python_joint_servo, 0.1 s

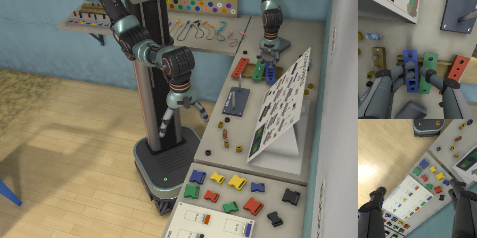R joints 45 -8 67 -6 -112 -87, 619 -171 322, 0 0 -100, 0 100 0, 126, tips 0 -75 146, 12 74 147, -12 74 147. L joints -40 54 108 45 -62 66, 234 443 102, 0 0 -100, -65 -76 0, 10, tips 0 14 146, 12 -13 147, -12 -13 147. Torso joints 901. Base. Camera 1375 -484 1102, -68 27 -68, 43 90 -8
right.servo_j([0.780, -0.140, 1.176, -0.108, -1.959, -1.514])
right.gripper.move(0.126)
right.move_thumb(0.000, -0.075, 0.146)
right.move_index(0.012, 0.074, 0.147)
right.move_middle(-0.012, 0.074, 0.147)
left.servo_j([-0.704, 0.945, 1.883, 0.779, -1.074, 1.149])
left.gripper.move(0.010)
left.move_thumb(0.000, 0.014, 0.146)
left.move_index(0.012, -0.013, 0.147)
left.move_middle(-0.012, -0.013, 0.147)
torso.move(0.901)
base.move(0.000, 0.000, 0.000)

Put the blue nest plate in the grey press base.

left.servo_j([-0.657, 0.901, 1.839, 0.773, -1.097, 1.114])
left.gripper.move(0.047)
left.move_thumb(0.000, 0.033, 0.146)
left.move_index(0.012, -0.032, 0.147)
left.move_middle(-0.012, -0.032, 0.146)
